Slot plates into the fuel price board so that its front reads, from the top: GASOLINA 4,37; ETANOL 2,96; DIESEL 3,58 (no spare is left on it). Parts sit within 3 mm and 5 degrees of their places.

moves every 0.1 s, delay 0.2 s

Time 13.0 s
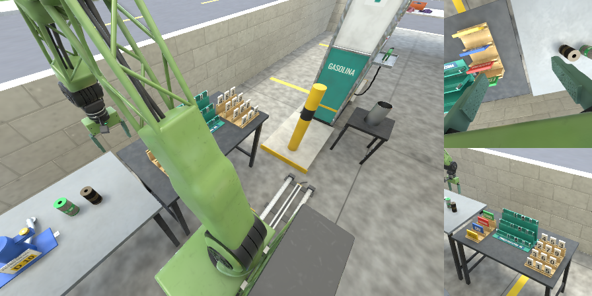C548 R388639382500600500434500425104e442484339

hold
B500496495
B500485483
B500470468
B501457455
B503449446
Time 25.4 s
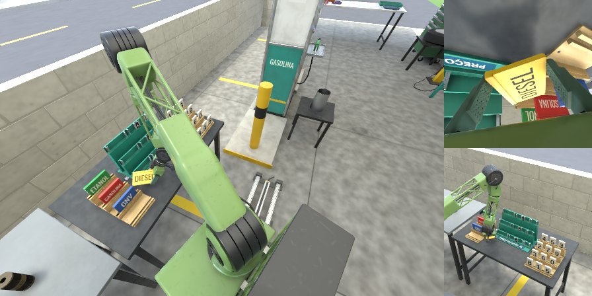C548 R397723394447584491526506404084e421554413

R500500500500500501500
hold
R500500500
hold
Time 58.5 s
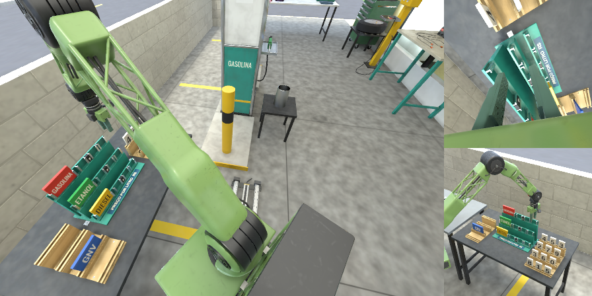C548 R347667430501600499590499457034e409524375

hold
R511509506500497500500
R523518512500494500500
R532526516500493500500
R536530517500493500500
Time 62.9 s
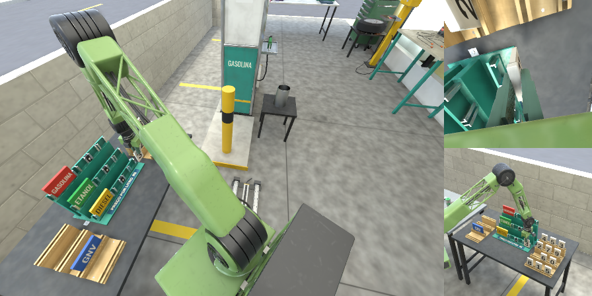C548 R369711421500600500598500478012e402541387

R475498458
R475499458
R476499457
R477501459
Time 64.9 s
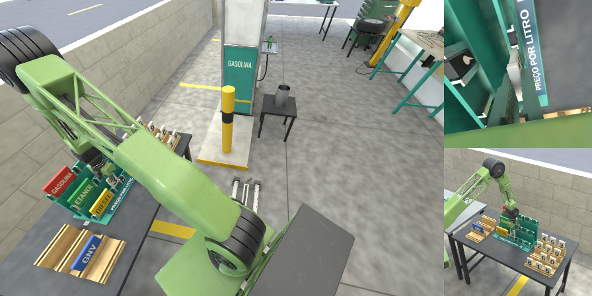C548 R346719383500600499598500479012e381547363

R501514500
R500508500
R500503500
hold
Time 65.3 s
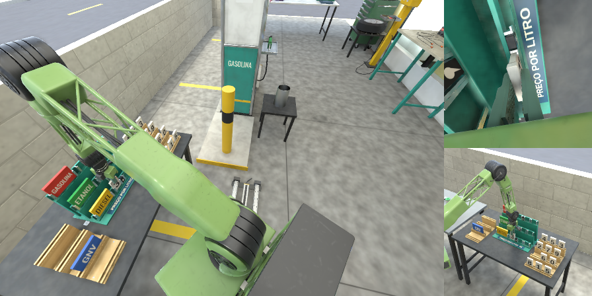C548 R346725383500600499598500479012e378552365

hold
hold
R500500500500500500522
hold
hold
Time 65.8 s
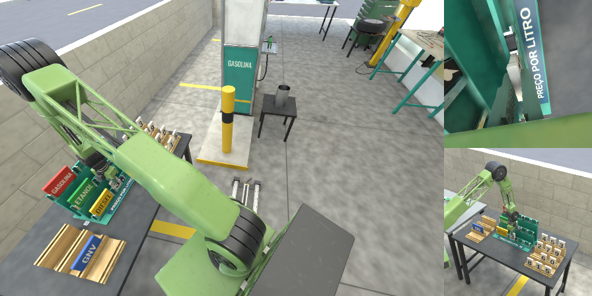C548 R346726383500600499598500479013e378552365

hold
hold
hold
R500485500
R501470502
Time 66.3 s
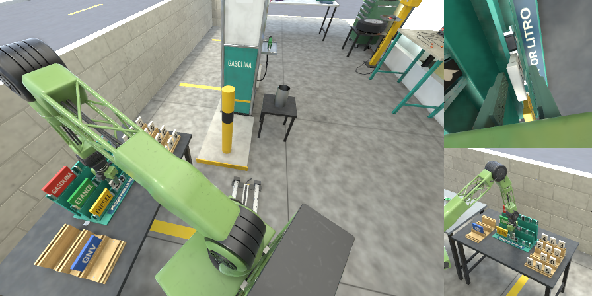C548 R346726383500600499598500479034e378552365

R507465512
R512471526
R511477539
R506480547
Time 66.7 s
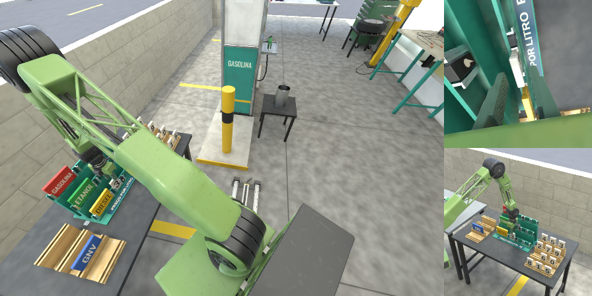C548 R349714387500600500598500479034e386542366

R502484551
R501486552500501500500
R500487553
R499489553
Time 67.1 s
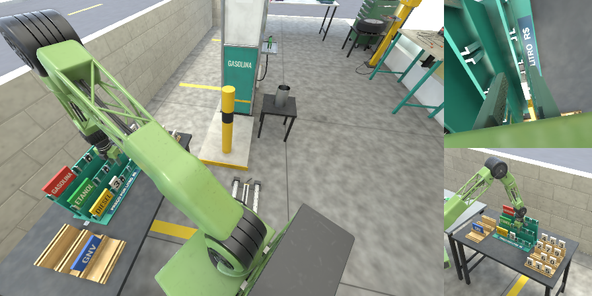C548 R351705407500600499598500479034e395540377

R498491553
R498492553
R498493554
R497494554
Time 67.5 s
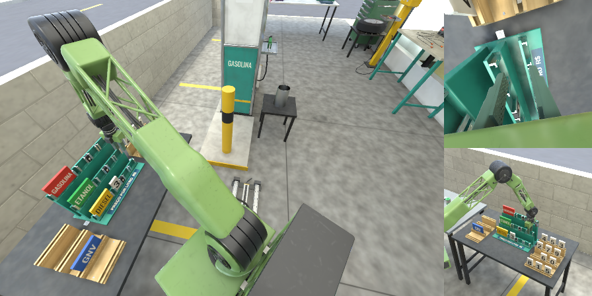C548 R351701431500600499598500478034e401544388

R496496554
R496497554
R496501554
R496504552
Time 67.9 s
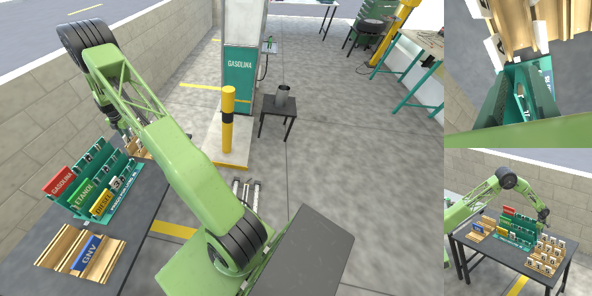C548 R350698455500600499598500478034e405553399

R497514541
R498522529
R498528515
R499528504
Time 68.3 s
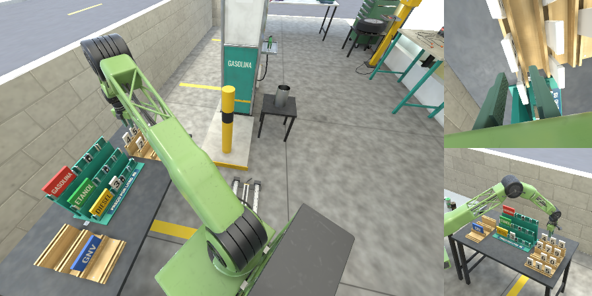C548 R349702475500600499598500478034e406567409

R500517500
R500505500
hold
hold
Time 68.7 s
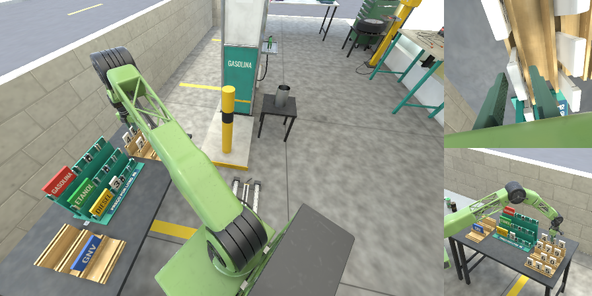C548 R348711478500600499598500478034e405573411

R500500499500500500473
hold
R500500500
hold
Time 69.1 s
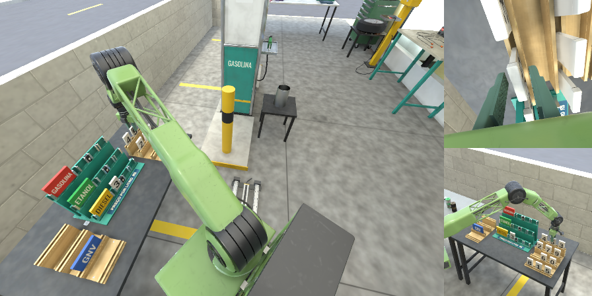C548 R348711478500600499598500478025e405572411

hold
hold
R500498500
R502487500
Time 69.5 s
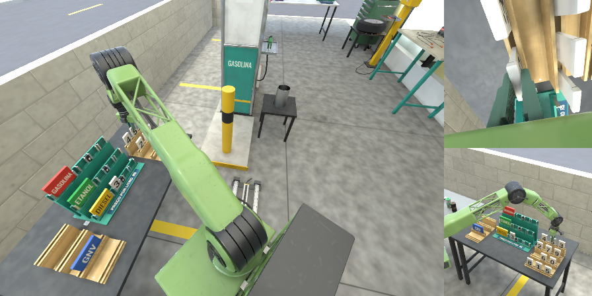C548 R348711478500600499598500478012e405572411

R505475498
R513466490
R519465480
R518468470
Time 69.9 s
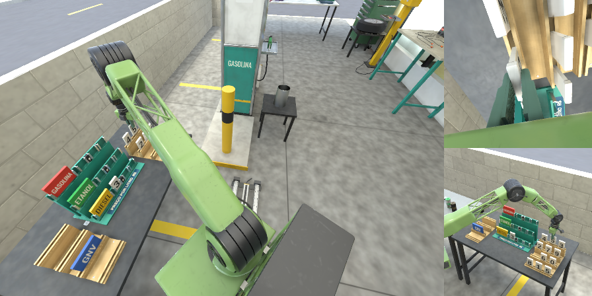C548 R351702476500600500598500478012e408563408

R514475461
R509485455
R505490452
R501496451
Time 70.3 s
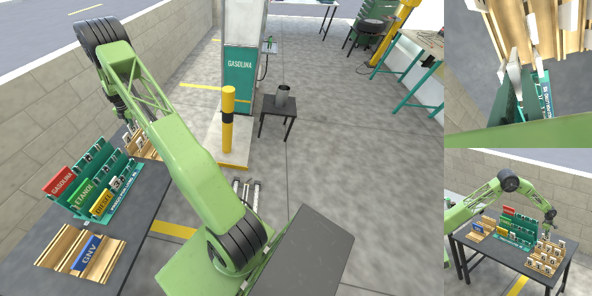C548 R357691460499600500598501478012e411545399

R498501450
R496506450
R495509452
R495512453
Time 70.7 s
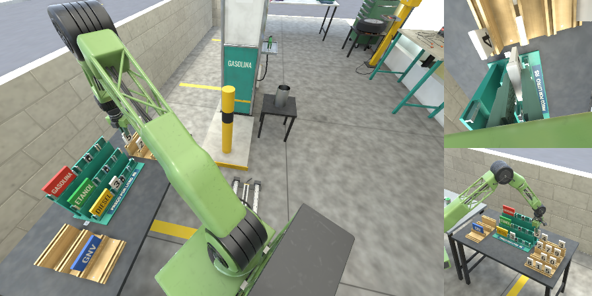C548 R357691438499600500598500478012e408536388

R494515453
R493519455
R493523458
R493529463
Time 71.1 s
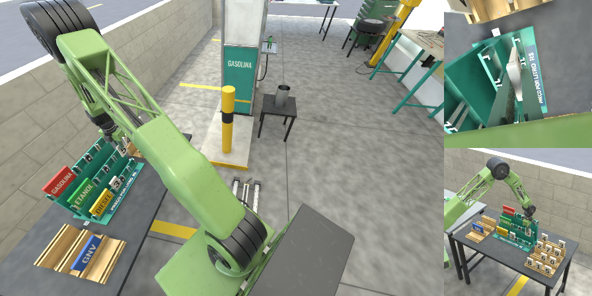C548 R354698417500600500598500478012e400536379

R494532471
R496529482
R499523493
R500512498
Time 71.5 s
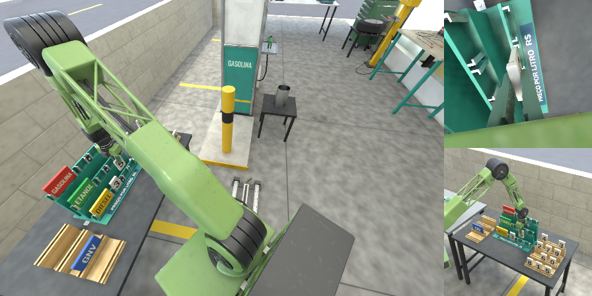C548 R351711404500600500598500478012e392543375

hold
hold
hold
R499501500
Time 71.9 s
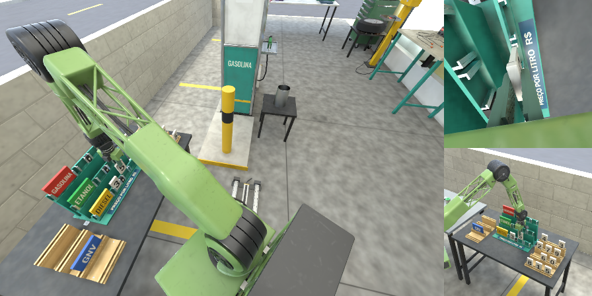C548 R351714404500600499598500478012e390545376

R499503499
R500505499500499500500
R500507500
R500511500
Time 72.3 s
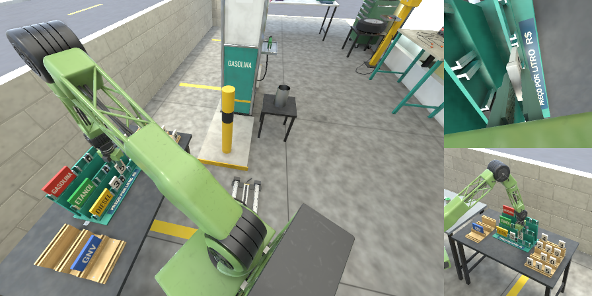C548 R351715403500600499598500479012e390546376

R500516500
R500519500
R500518500
R500513500
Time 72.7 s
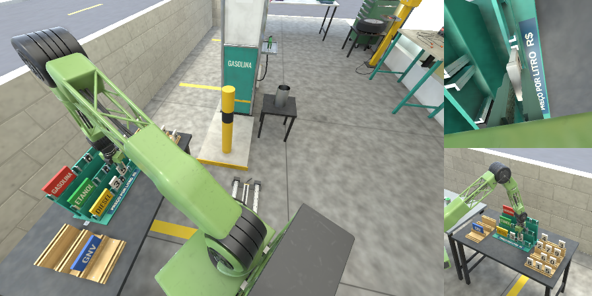C548 R351722403500600499598500479012e387552378

R500508500
hold
hold
R500500500
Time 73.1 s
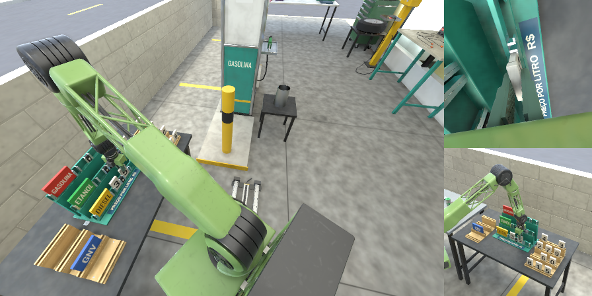C548 R351726403500600499598500479012e386555379

hold
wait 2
R500500500500500500522
hold
hold
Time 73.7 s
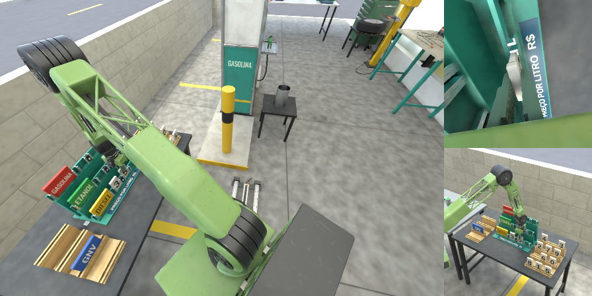C548 R351726403500600499598500479012e386555379

hold
hold
hold
hold
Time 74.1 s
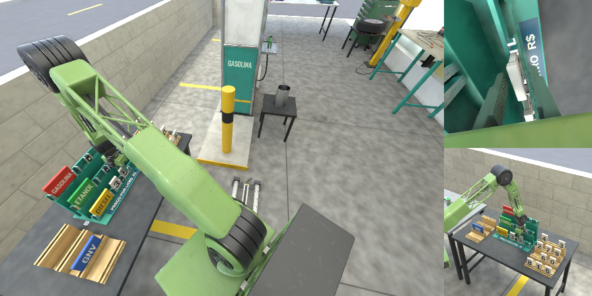C548 R351726403500600499598500479034e386555379

hold
R500487500
R502474502
R511474508
